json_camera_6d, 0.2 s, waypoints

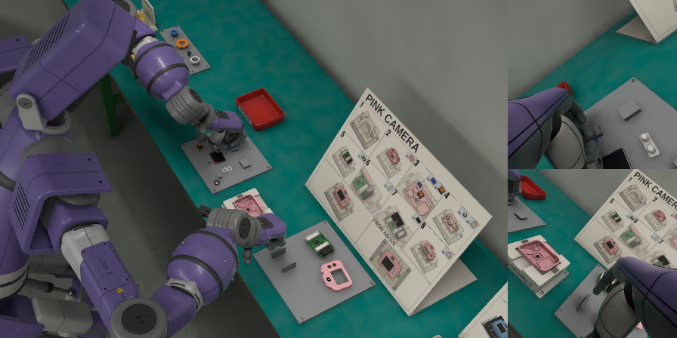R 21 173 1634, 0 64 77, 75 -51 42, 48, tips 15 3 125, 14 90 126, 7 43 74, -10 40 66. L -64 -53 1917, -1 64 77, -87 38 -32, 0, tips 17 -35 107, 19 -54 109, 6 -43 71, -10 -40 63. Base. Camera 1437, 0 -64 -76
{"right": {"position": [0.021, 0.173, 1.634], "rotation": [-0.659, -0.579, 0.480, 0.752, -0.507, 0.421], "gripper": 0.048, "thumb": [0.015, 0.003, 0.125], "index": [0.014, 0.090, 0.126], "middle": [0.007, 0.043, 0.074], "ring": [-0.010, 0.040, 0.066]}, "left": {"position": [-0.064, -0.053, 1.917], "rotation": [0.494, 0.669, -0.556, -0.870, 0.375, -0.320], "gripper": 0.000, "thumb": [0.017, -0.035, 0.107], "index": [0.019, -0.054, 0.109], "middle": [0.006, -0.043, 0.071], "ring": [-0.010, -0.040, 0.063]}, "base": [0.000, 0.000, 0.000]}

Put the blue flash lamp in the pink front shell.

{"right": {"position": [0.021, 0.173, 1.634], "rotation": [-0.659, -0.579, 0.480, 0.752, -0.507, 0.421], "gripper": 0.048, "thumb": [0.015, 0.004, 0.125], "index": [0.014, 0.090, 0.126], "middle": [0.007, 0.043, 0.074], "ring": [-0.010, 0.041, 0.066]}, "left": {"position": [-0.062, -0.062, 1.906], "rotation": [0.494, 0.668, -0.556, -0.870, 0.376, -0.320], "gripper": 0.000, "thumb": [0.018, -0.037, 0.106], "index": [0.019, -0.051, 0.107], "middle": [0.006, -0.043, 0.071], "ring": [-0.010, -0.040, 0.063]}, "base": [0.000, 0.000, 0.000]}
